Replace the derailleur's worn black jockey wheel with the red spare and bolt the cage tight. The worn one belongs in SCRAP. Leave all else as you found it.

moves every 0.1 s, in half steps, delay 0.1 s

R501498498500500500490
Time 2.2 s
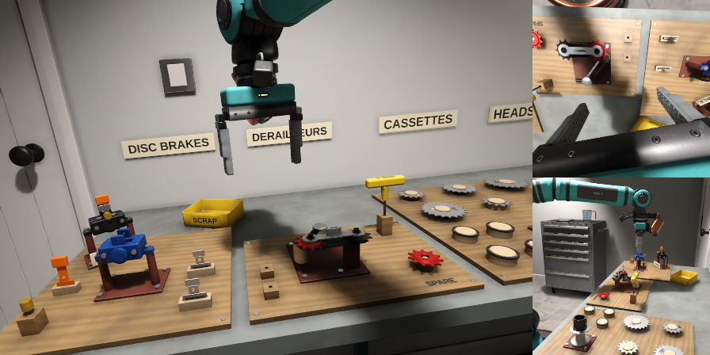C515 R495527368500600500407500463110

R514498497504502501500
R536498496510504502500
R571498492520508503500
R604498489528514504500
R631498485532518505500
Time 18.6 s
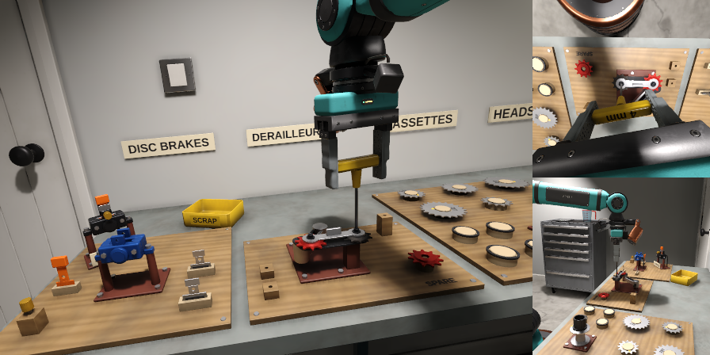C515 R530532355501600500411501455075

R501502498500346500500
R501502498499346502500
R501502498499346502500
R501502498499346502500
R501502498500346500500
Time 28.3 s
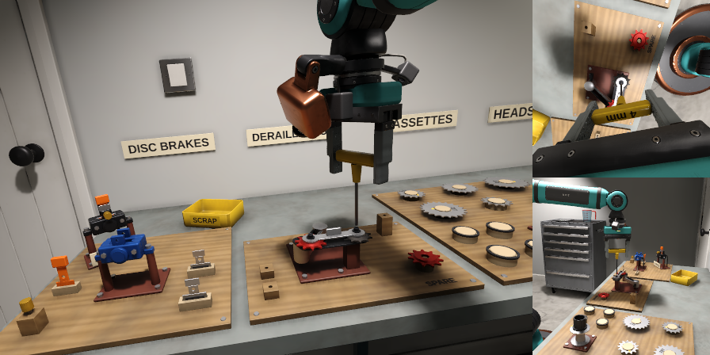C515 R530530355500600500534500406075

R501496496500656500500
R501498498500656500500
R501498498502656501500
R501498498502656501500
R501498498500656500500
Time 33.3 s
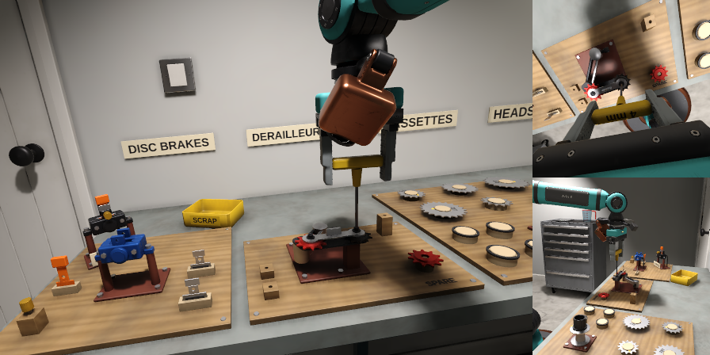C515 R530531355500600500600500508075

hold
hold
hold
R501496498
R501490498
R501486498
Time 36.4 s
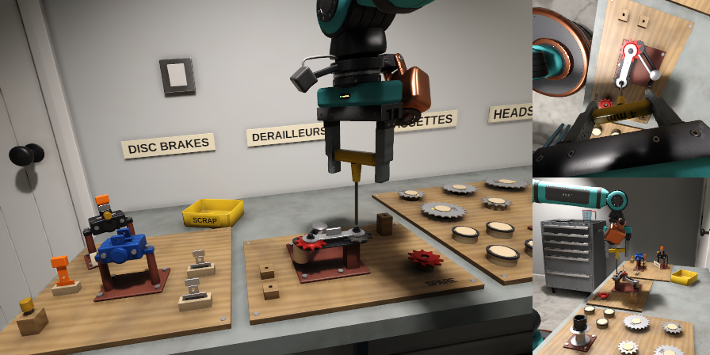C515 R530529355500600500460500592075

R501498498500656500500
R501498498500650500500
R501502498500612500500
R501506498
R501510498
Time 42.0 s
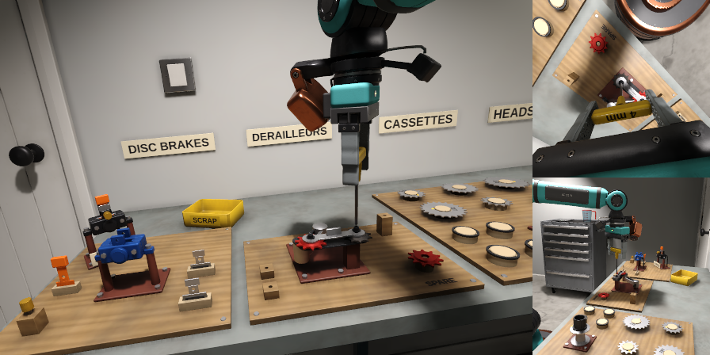C515 R530529355500600500445500416075

R501496498500656500500
R501496498500656500500
R501498498500656500500
R501498498500658500500
R501498498500658500500
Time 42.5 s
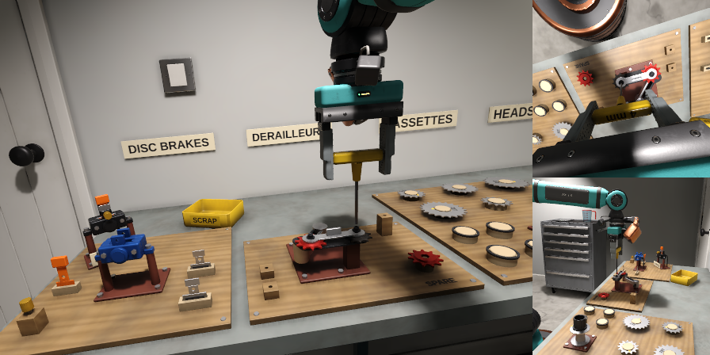C515 R530529355500600500401500513075

R499498497501658498500
R499498497500656500500
R499498497498656499500
R501498498500656500500
R501498498498656499500
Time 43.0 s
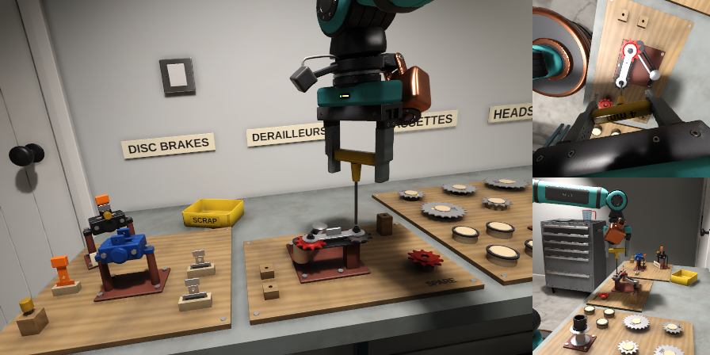C515 R530529355500600500460500592075

R501498498500656500500
R501498498500648500500
R501502498500612500500
R501506498
R501510498
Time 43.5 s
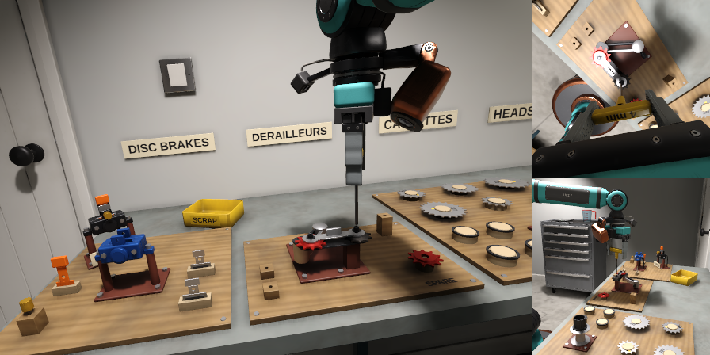C515 R530529355500600500540500592075

R501512498500502500500
R501508498500458500500
R501504498500412500500
R501502498499374502500
R501500498500354500500
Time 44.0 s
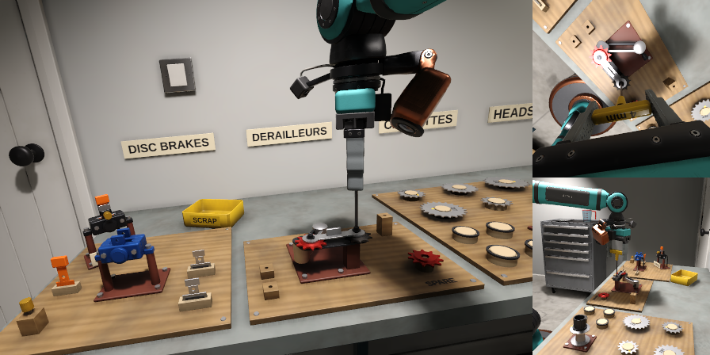C515 R530531355500600500515500599075

R501500498500346500500
R501500498500344500500
R501500498500344500500
R501500498500344500500
R501502496500342500500
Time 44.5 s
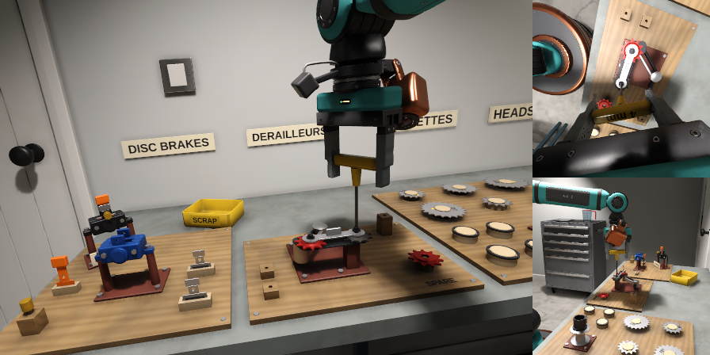C515 R530531355500600500424501566075

R501502496500342500500
R501502496500342500500
R501502498499342502500
R501502498499344502500
R501502498499344502500
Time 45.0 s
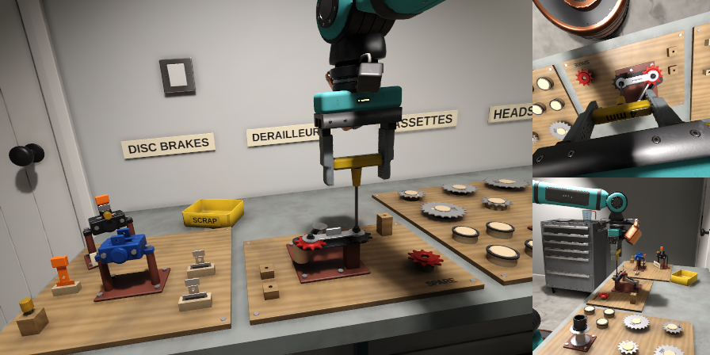C515 R530531355501600500402501479075

R501502498500344500500
R501502498500342500500
R501502498500342500500
R501502498500342500500
R501502498497342501500
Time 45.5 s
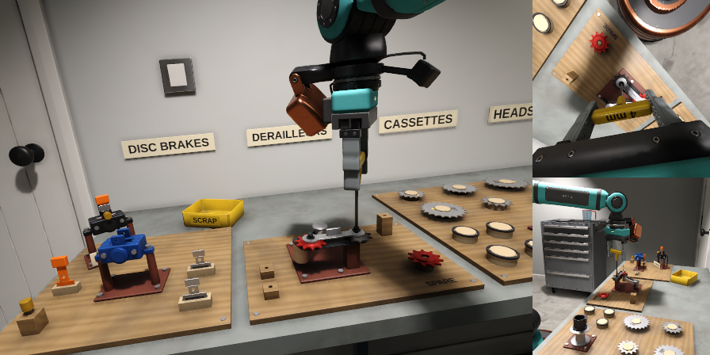C515 R530531355500600501467501406075

R501502498498344499500
R501502498498344499500
R501502498500344500500
R501502498500342500500
R501502498498342499500
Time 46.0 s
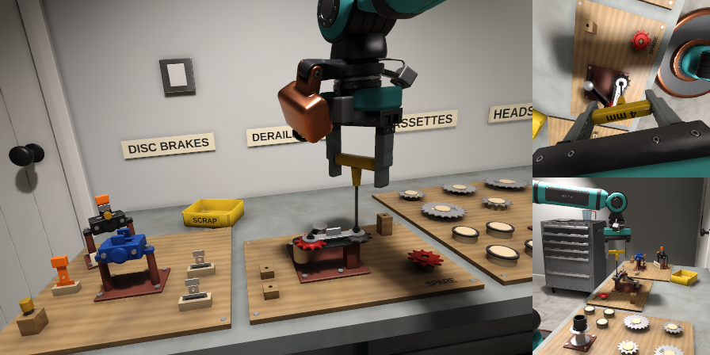C515 R530531355500600501564501423075

R501502498498342499500
R501502498498350499500
R501502498500388500500
hold
hold
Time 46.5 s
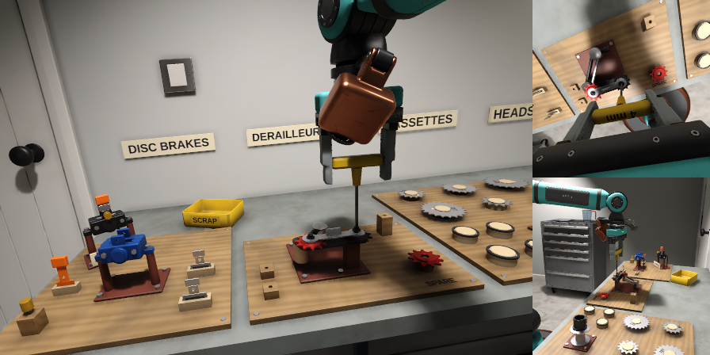C515 R530531355500600500600500508075

R501502498500490500500
hold
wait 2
R501498498
R501494498
R501486498
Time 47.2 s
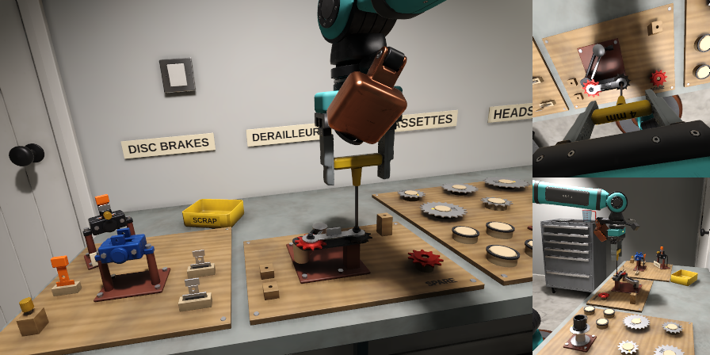C515 R530531355500600500599500513075

R503478499500504500500
R507474505500522500500
R512472513500546500500
R521476525500582500500
R528480534500612500500
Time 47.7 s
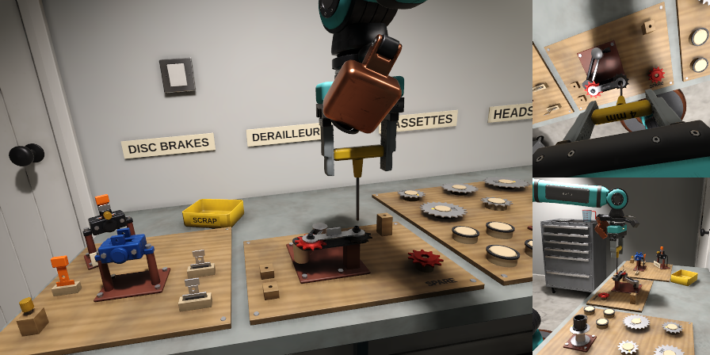C515 R531527356500600500600500500075

R533486539500634500500
R536490543500644500500
R538496543500648500500
R539498544500650500500
R539500544501652498500
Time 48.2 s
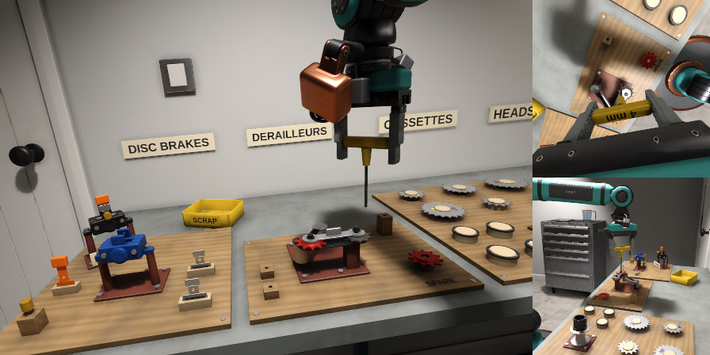C515 R538526365500600499556500417075

R539500544501652498500
R538500543501652498500
R537500545503652499500
R537500545503652499500
R537500545503650499500
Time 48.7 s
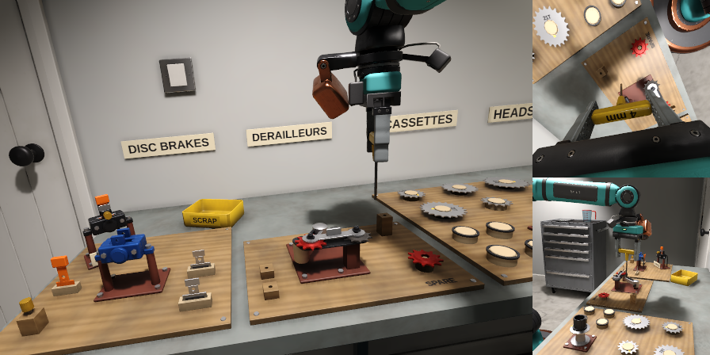C515 R545526374500600500461500408075

R538508543502650501500
R536516543500644500500
R530532536500622500500
R524544528501592498500
R515552516501560498500
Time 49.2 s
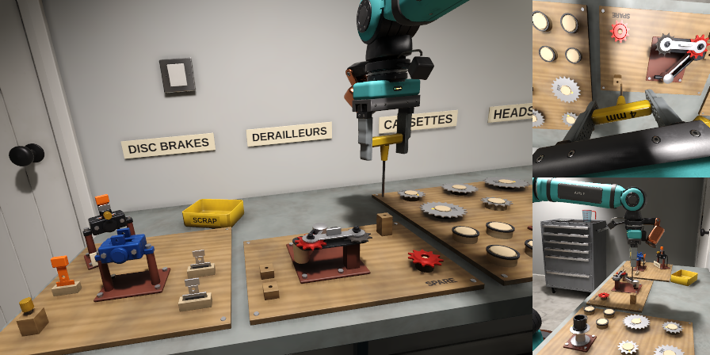C515 R551529381500600500406499466075

R510552508501536498500
R506536502
hold
R501506498
R501500498500502500500
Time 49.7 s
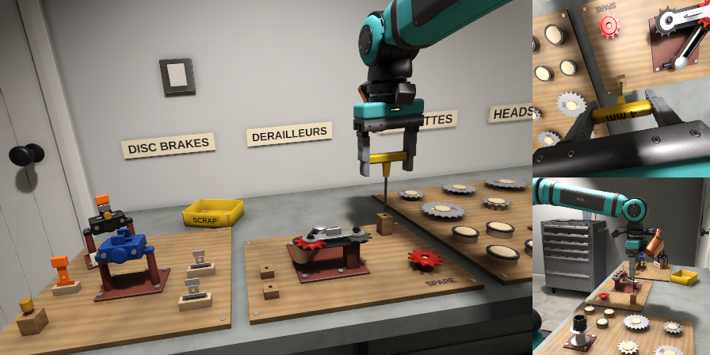C515 R553537383500600500401500487075

hold
hold
R499502497
R499506497
R499510497
R501510498
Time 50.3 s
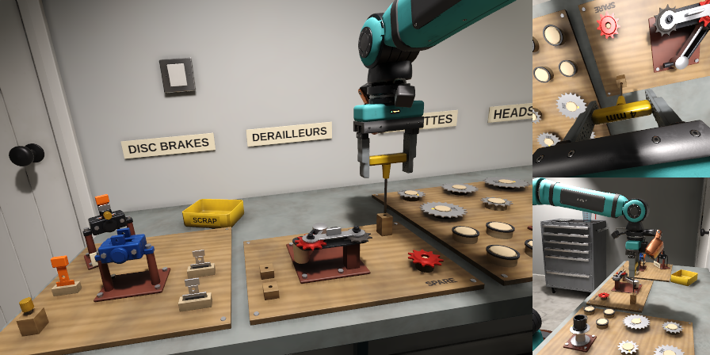C515 R553538383500600500401500487075

R501512498
R501512498
hold
hold
hold
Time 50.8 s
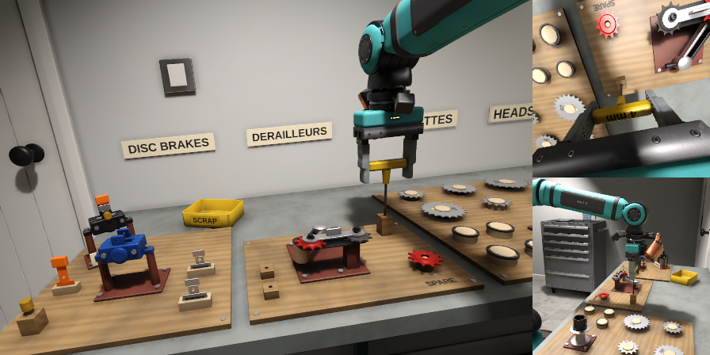C515 R553540383500600500401500487075

hold
R499514497
R499532497
R501546498
R501548498
R501534498
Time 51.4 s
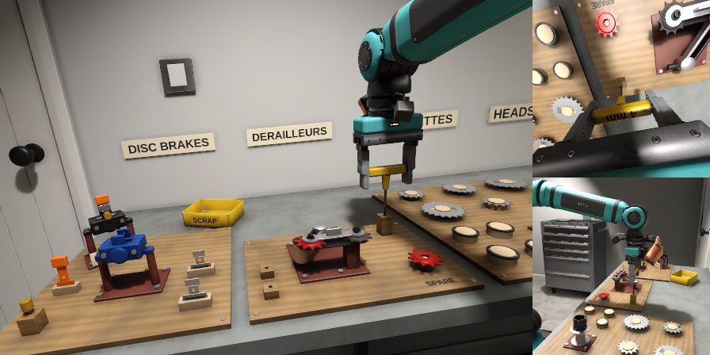C515 R553544383500600500401500487075

hold
hold
hold
hold
R500498500500500500519
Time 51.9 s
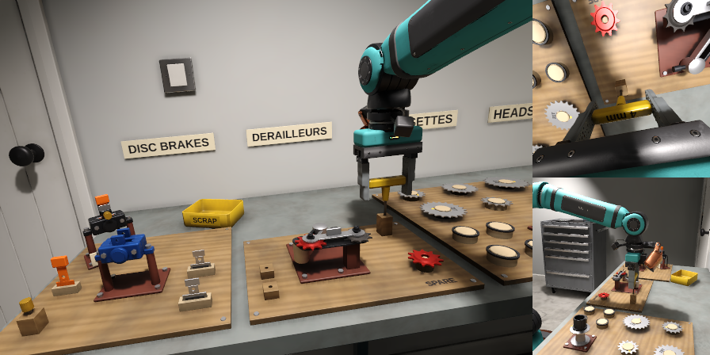C515 R553549383500600500401500487075

hold
hold
hold
R500498494
R501492479
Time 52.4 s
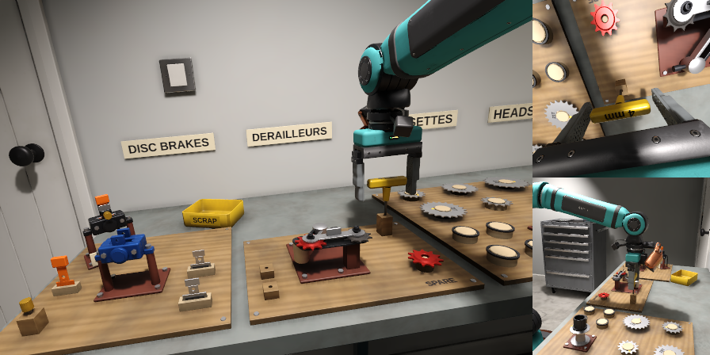C515 R553549383500600500401500487094

R502486458
R496480435
R481476417
R450478410
R421482408
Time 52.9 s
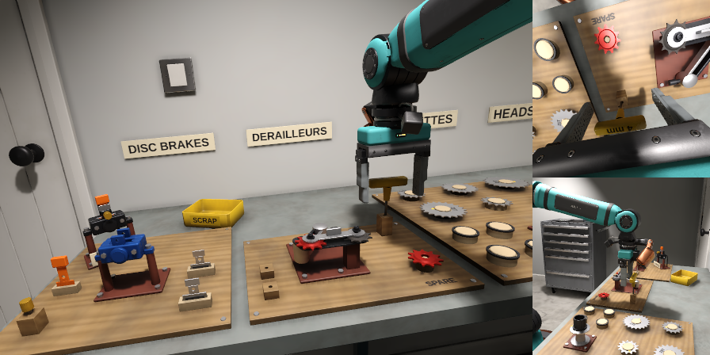C515 R552546374500600500401500488094

R403486410
R397488414
R411488428
R429492443
R455494465
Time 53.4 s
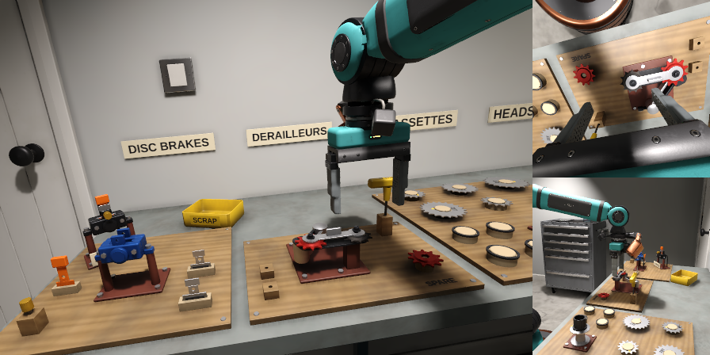C515 R534544358501600500401501487094

hold
R492496493499502502500
hold
hold
hold
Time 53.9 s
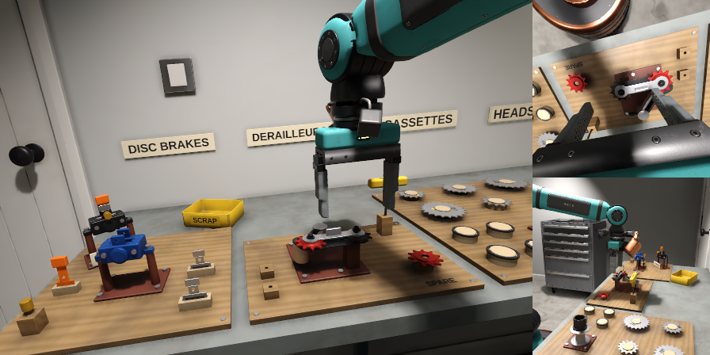C515 R530544355500600500401500488094

R501504498502500501460
R501508498502500501460
R501514498500500500460
R501516498500500500460
R501516498500500500467
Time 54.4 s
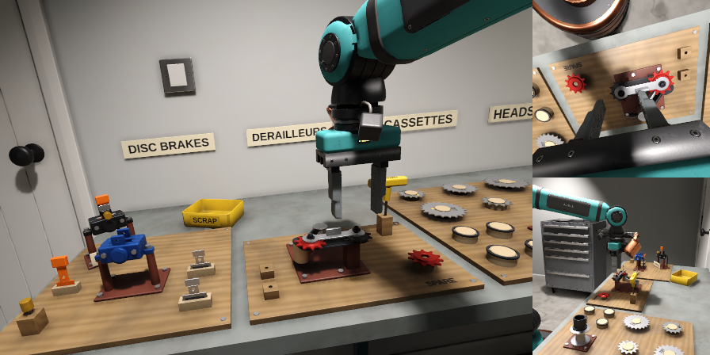C515 R530545355500600500401500488033

R501516498
R501516498
R501518498
R501520498
R501520498
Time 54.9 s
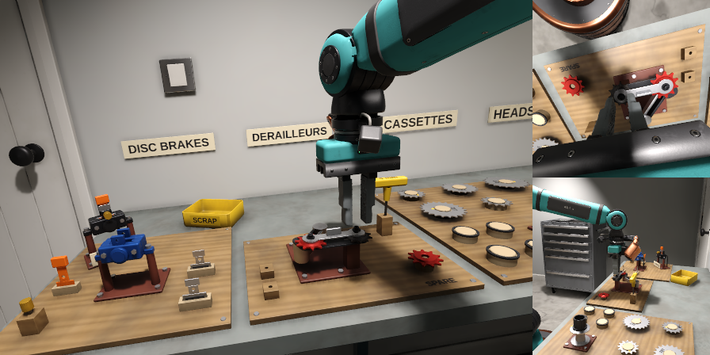C515 R530549355500600500401500488020

hold
hold
hold
hold
hold
R501498498500500500480
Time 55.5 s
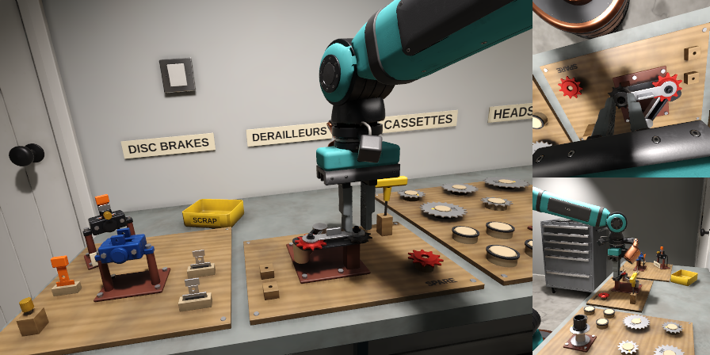C515 R530551355500600500401500488020

hold
hold
hold
R501492498
R501480498
R490462498
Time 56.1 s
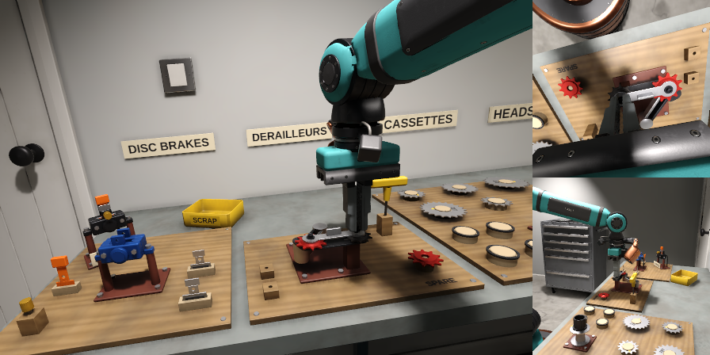C515 R530550355500600500401500488007

R472448496
R441448498
R406464496
R378480496
R362492495
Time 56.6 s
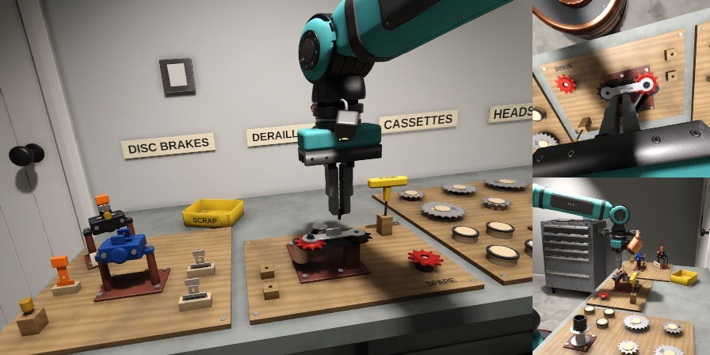C515 R519543355501600500401501488007

R364508494
R377530494
R400558494
R429582496
R456590497
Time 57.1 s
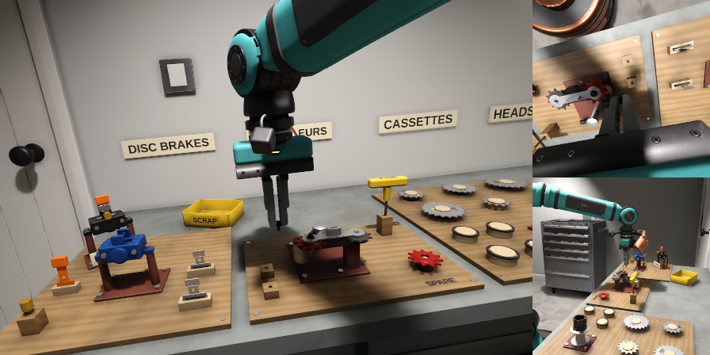C515 R498548354501600500401501488007

R475582498
R488562498
R494536498
hold
hold
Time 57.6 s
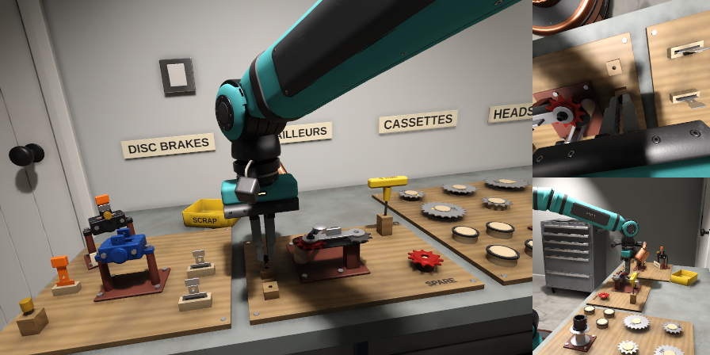C515 R493561354500600500401500488007

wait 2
R500502500
R502504501
R502508501
R503510499
R501514498
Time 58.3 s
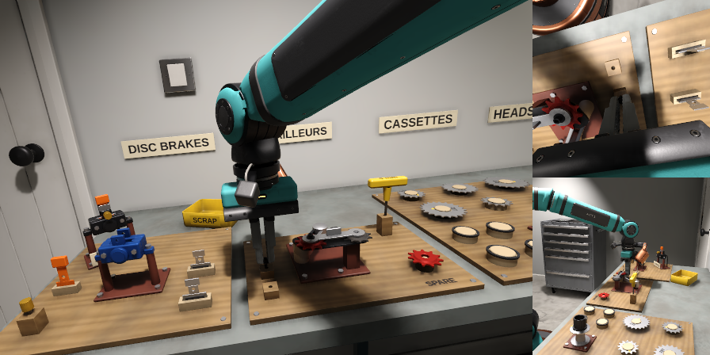C515 R493562354500600500401500488007

R501516498
R501512498
hold
hold
hold
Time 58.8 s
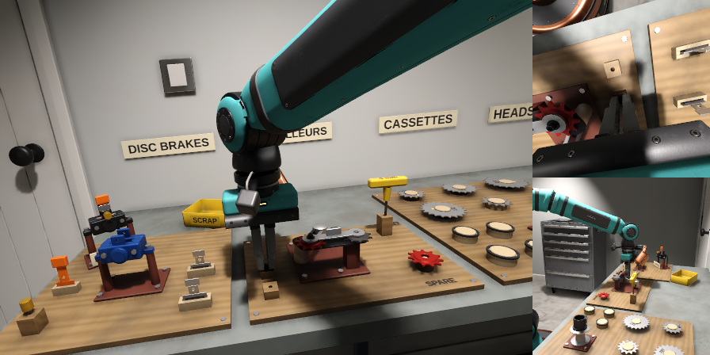C515 R493565354500600500401500488007

R503500499500500500527
hold
hold
hold
R500486500
R500468500504500501500
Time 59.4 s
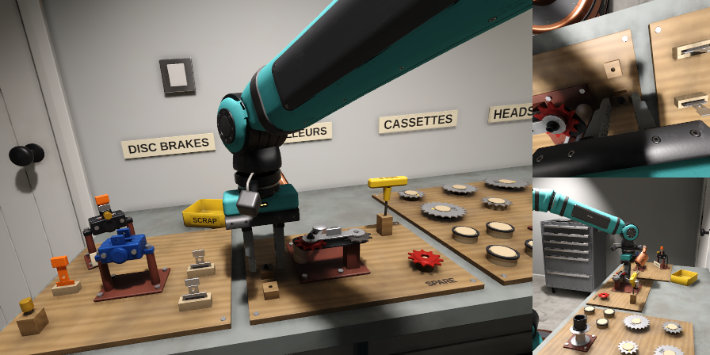C515 R493565354500600500401500488034

R502442501508500501500
R508414501516500504500
R528404499522500504500
R557410495528500504500
R586430491531500503500
